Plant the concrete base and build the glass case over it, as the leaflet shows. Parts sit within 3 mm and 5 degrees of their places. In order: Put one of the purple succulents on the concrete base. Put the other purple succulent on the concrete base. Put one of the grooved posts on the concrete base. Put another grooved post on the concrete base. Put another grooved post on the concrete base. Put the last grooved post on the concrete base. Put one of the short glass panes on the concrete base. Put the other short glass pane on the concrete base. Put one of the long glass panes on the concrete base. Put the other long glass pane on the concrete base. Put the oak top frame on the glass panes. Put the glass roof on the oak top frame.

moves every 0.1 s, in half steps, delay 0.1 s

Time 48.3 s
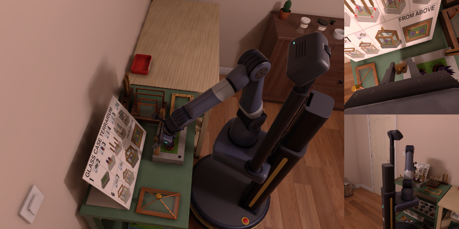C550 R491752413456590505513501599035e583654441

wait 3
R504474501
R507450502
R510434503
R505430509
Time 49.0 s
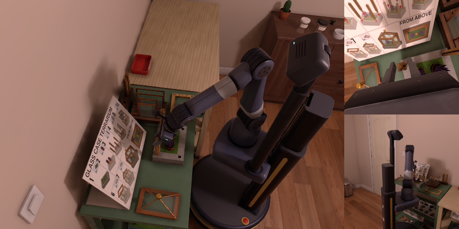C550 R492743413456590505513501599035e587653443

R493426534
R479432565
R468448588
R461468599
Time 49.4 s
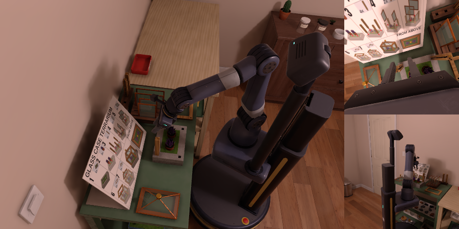C550 R488729425456590504512501599035e591651447

R457482607
R454490610502502499500
R453496608
R453502606500500500500
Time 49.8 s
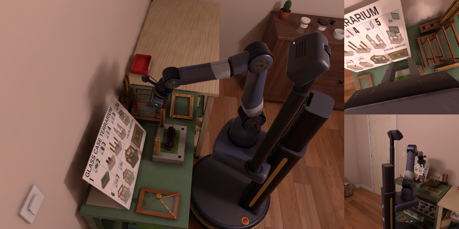C550 R478727448457590504513501599035e585652451

R455504605
R455508605502500499500
R455510605
R455514605500500500500
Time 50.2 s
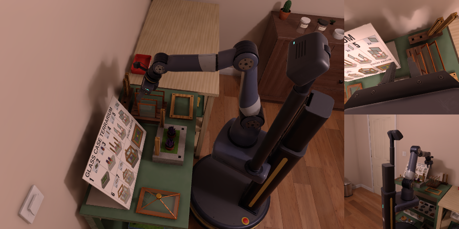C550 R467729470458590504512501599035e574656457

R455516605500500500500
R453520606
R454524603500500500500
R455528601
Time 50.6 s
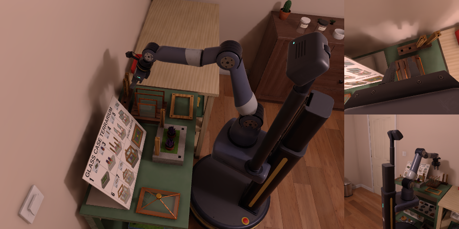C550 R456734493458591503512502599035e561664467

R459532593
R464534583502500499500
R475530562
R486522537
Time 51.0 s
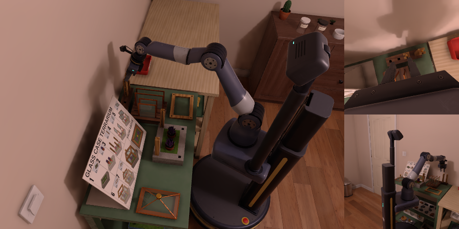C550 R448741511459591503512502599035e550674476

R495510517
hold
hold
hold
hold
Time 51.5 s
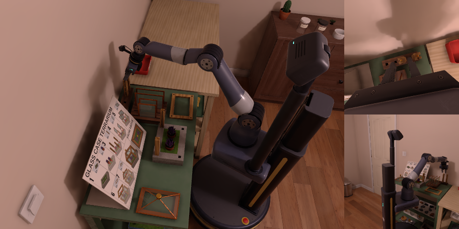C550 R447743513458591504512501599035e549676478

hold
hold
R503498497
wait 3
R498510501
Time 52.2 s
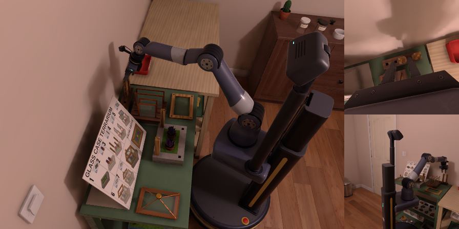C550 R447743512458591504512501599035e549676477

R494526502
R490540501
R490542501
R492542501
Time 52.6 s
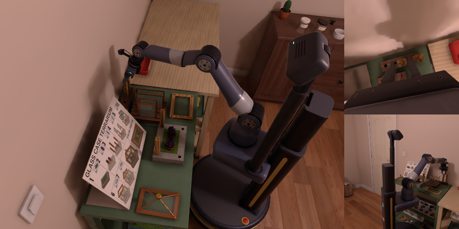C550 R445750513459591504512501599035e546679478

R492538501
R494526500
R497518499
R500508500
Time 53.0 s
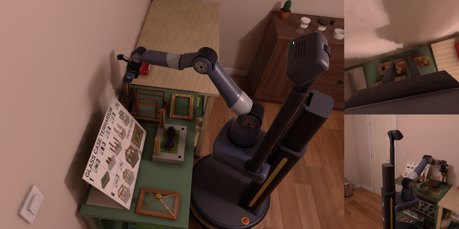C550 R443757513458591504512501599035e544682479

hold
hold
R503498501500500500465
hold
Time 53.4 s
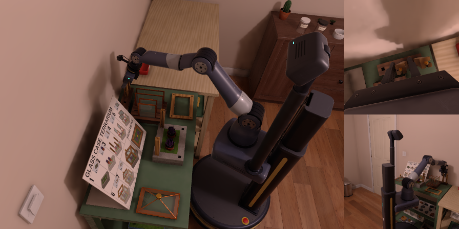C550 R443758513458591504512501599029e544682479

hold
hold
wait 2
R502480499
R504464499
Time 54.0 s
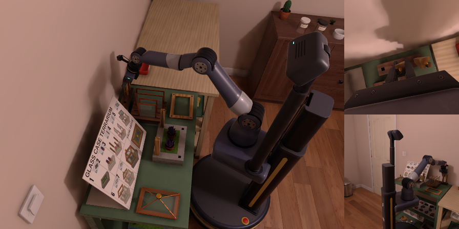C550 R443757513459591504512501599020e544682479

R504454501
R504448501500504500500
R508428497500512500500
R516410492500520500500
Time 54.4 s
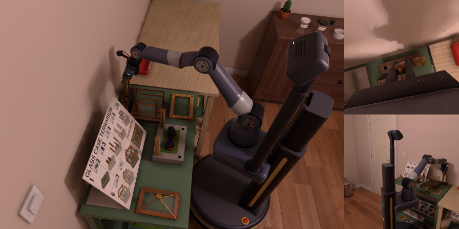C550 R443747513459591505514501599020e546679478

R532400482501528502500
R547406471500534500500
R564420458500540500500
R577438447500544500500
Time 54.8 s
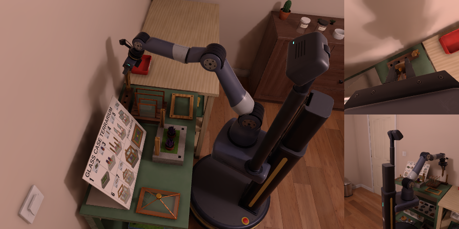C550 R451727508461591514535501593020e556668470

R587458439500546500500
R592474437500546500500
R594490435499548498500
R595500434499550498500
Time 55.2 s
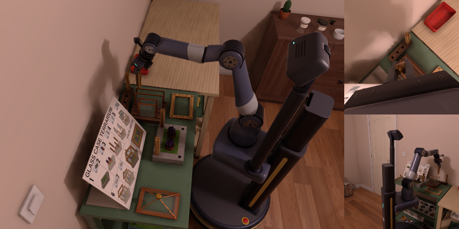C550 R469719495467591527565501576020e573657459

R594510435499552498500
R594516435499552498500
R593522433499550498500
R593528433497548499500
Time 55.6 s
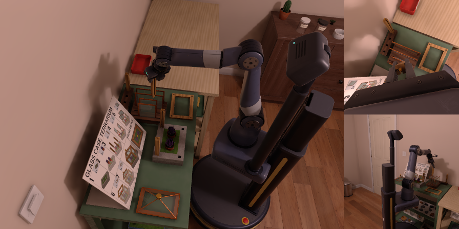C550 R489721481481591537589500545020e586652453

R591534434497546499500
R590538436497544499500
R588544437497542499500
R585550436499540498500
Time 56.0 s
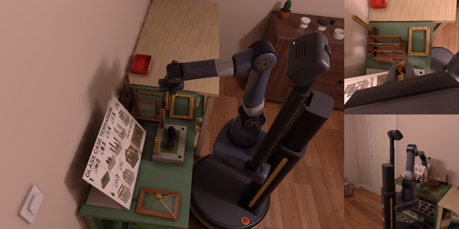C550 R509728467494591541599500513020e595651450

R577556441499534498500
R565556451497526499500
R546548467497518499500
R523536481497510499500
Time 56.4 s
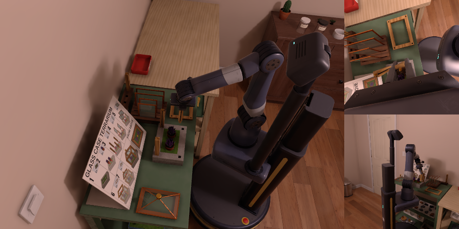C550 R524740455504591541600499490020e597650449

R508520493
R504506499500502500500
R503500501
hold
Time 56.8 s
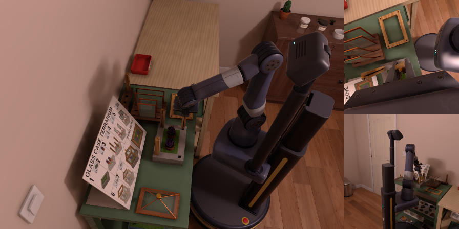C550 R526744454506591541599499487020e596651449

hold
hold
hold
R499500503
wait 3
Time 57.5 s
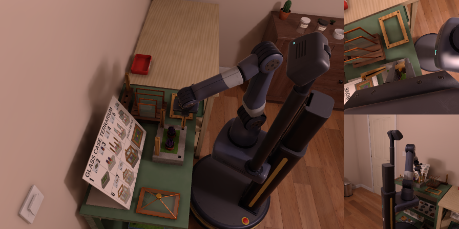C550 R526744454506591541599499487020e596651449

R501502502498500501500
R503506503
R504508505
R503508503
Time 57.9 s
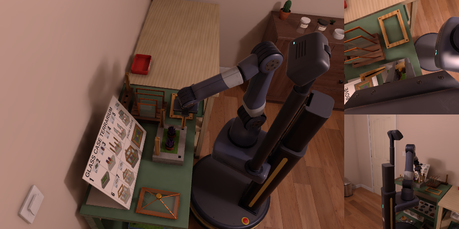C550 R526745454506591540599499487020e596651449

R501508502498500501500
R501510502
R503510501
R503510501
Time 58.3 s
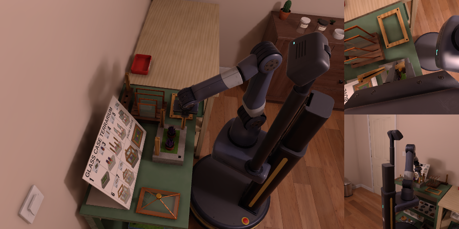C550 R526747454506592540599499487020e595651449

R501510502
R501510502
R502510499
R502508499
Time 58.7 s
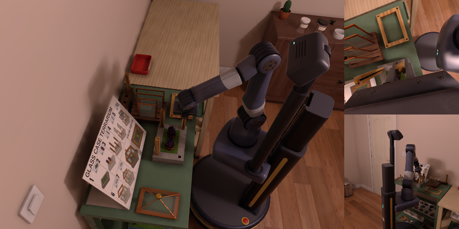C550 R526749454506592540599500487020e594651448

R501508502
R501510502
R502510499
R502508499
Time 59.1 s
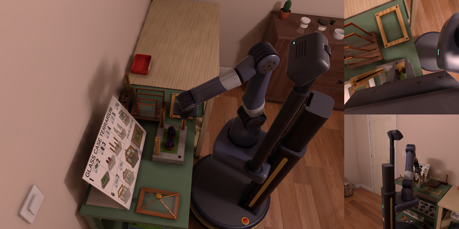C550 R526752454506592540599499487020e592651448

R500506500
R501500502
hold
hold
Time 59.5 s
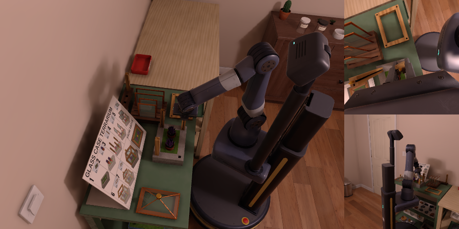C550 R526752454506592540599499487020e592651448

hold
hold
hold
R501500502500500500515
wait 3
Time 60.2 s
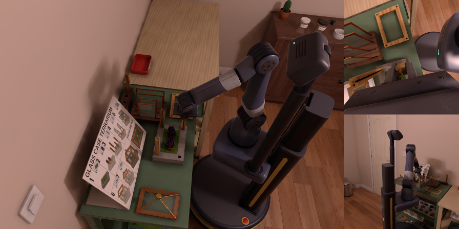C550 R526752454506592540599499487033e592651448

hold
hold
hold
hold
R501476497
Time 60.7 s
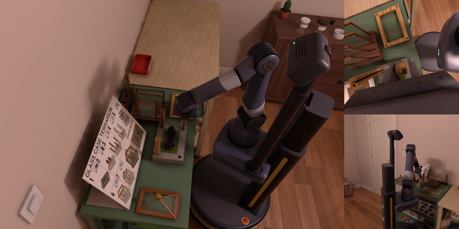C550 R526752454506592540599499487035e592651448

R501452496
R501436496
R496432501500498500500
R476430521500486500500
